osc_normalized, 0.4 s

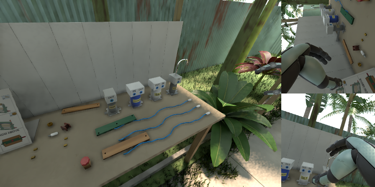R 400 -424 412, 48 62 -62, 80 -2 60, 62, tips 13 2 104, 17 77 106, 3 76 105. L 301 523 267, 64 35 -68, -59 79 -15, 48, tips 12 -9 105, 18 -70 106, 3 -70 105. Base. Camera 131 -7 577, 81 -7 -58, -8 -100 1

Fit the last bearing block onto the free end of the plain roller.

[0.000, 0.000, 0.000, 0.000, 0.000, 0.000, -0.53, 0.000, 0.000, 0.000, 0.000, 0.000, 0.000, 0.000, 0.000, 0.000, 0.520, -0.180, -0.282, 0.006, -0.005, 0.384, -0.20, 0.000, 0.000, 0.000, 0.000, 0.000, 0.000, 0.000, 0.000, 0.000, 0.000, 0.000, 0.000]
